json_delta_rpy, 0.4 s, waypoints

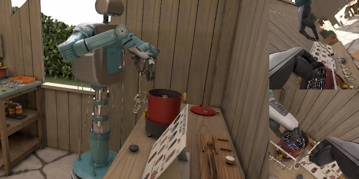R 496 -311 1181, 0 1 -100, 97 25 0, 0, tips 15 43 123, 21 52 125, 4 52 124. L 490 -189 1126, 22 -22 -95, -63 71 -31, 21, tips 15 -29 125, 21 -64 125, 4 -65 125. Base. Camera 1004 -1293 1401, -46 84 -27, 87 49 6

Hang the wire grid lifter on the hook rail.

{"right": {"position": {"x": 0.1, "y": 0.3, "z": -51.8}, "rotation": {"roll": 0.0, "pitch": 0.0, "yaw": 0.3}, "thumb": {"thumb_x": 0.9, "thumb_y": 3.8, "thumb_z": -1.5}, "index": {"index_x": -0.4, "index_y": -3.8, "index_z": -1.4}, "middle": {"middle_x": -0.1, "middle_y": -0.6, "middle_z": 0.4}}, "left": {"position": {"x": 0.0, "y": 0.1, "z": 0.0}, "grip": 0.21, "thumb": {"thumb_x": 0.2, "thumb_y": -0.3, "thumb_z": -0.8}, "index": {"index_x": 0.0, "index_y": -0.1, "index_z": 0.0}, "middle": {"middle_x": 0.0, "middle_y": -0.1, "middle_z": 0.0}}, "base": {"forward": 0.1, "left": -0.2, "turn_left": 0.0}}
